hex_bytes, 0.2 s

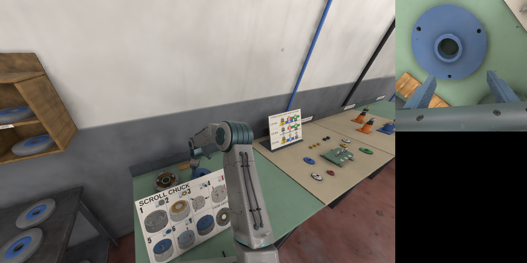R -10 676 603, 0 100 0, -27 0 -96, 80. Base. Camera 773, 0 53 85, 100 0 0

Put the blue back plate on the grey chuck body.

95274689E8038088F845E800800800
